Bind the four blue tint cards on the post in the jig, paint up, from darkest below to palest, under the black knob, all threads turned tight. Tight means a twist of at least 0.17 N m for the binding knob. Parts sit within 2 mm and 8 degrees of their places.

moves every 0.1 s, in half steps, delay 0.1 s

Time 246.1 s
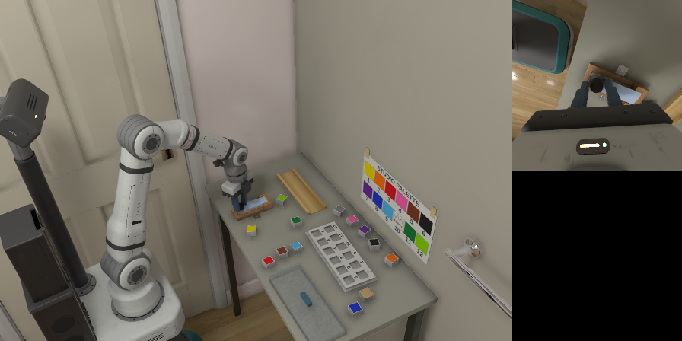C539 R464799570500600500558500581031e412684517

hold
hold
hold
R500498500500504500500
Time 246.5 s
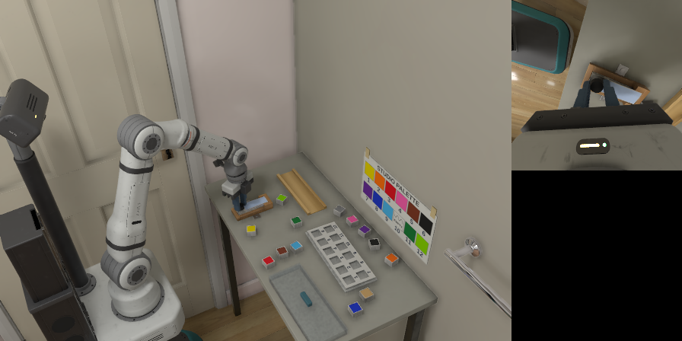C539 R464799570500600500559500581024e412684517

R500500500500528500500
R500500500500560500500
R500500500500588500500
R500500500500606500500
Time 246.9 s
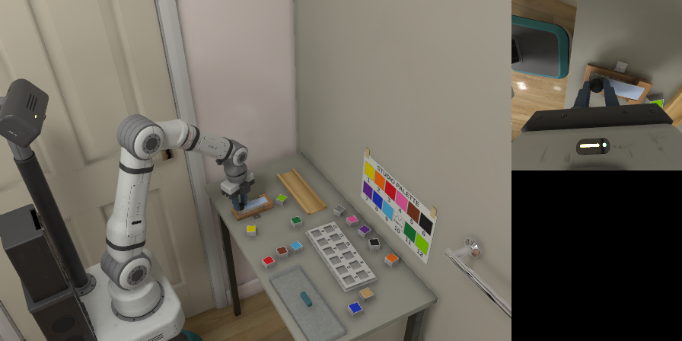C539 R464799570500600500574500567024e412684517

R500500500500614500500
R500500500500616500500
R500500500500616502500
R500500500500616502500
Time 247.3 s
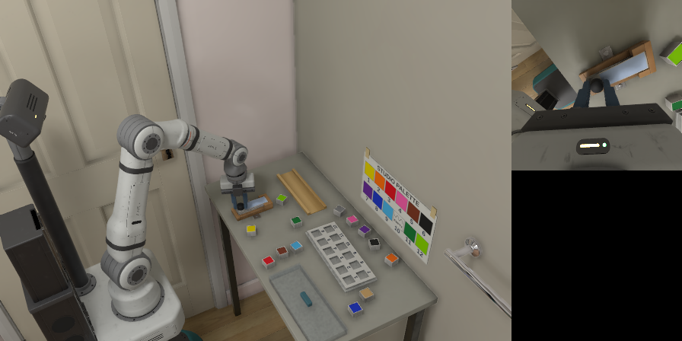C539 R465799570500600500600500494025e412684517

R500500498500616500500
R500500500500616500500
R500500500500616500500
R500500500500614500500
